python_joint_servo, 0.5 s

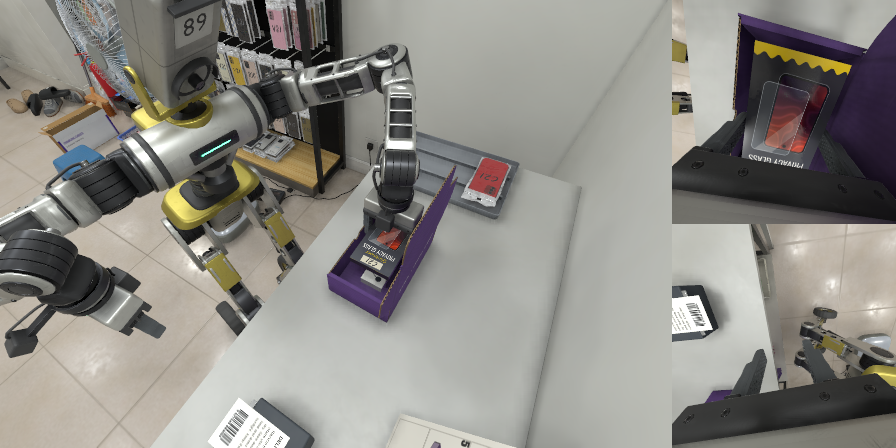R joints 118 75 -92 120 -68 105 -61, 331 -303 201, 0 7 -100, -94 -34 -2, 51. L joints 111 35 -111 91 -72 82 -27, 481 165 110, -1 0 -100, 98 20 0, 94. Torso joints 315. Base. Camera 715 -205 702, -46 42 -78, 71 70 -4
right.servo_j([2.064, 1.313, -1.604, 2.090, -1.179, 1.839, -1.071])
right.gripper.move(0.051)
left.servo_j([1.943, 0.607, -1.936, 1.589, -1.264, 1.432, -0.465])
left.gripper.move(0.094)
torso.move(0.315)
base.move(0.000, 0.000, 0.000)

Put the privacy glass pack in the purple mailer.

right.servo_j([2.066, 1.312, -1.603, 2.087, -1.176, 1.842, -1.071])
left.servo_j([1.945, 0.572, -1.955, 1.566, -1.253, 1.405, -0.461])
left.gripper.move(0.092)
torso.move(0.313)
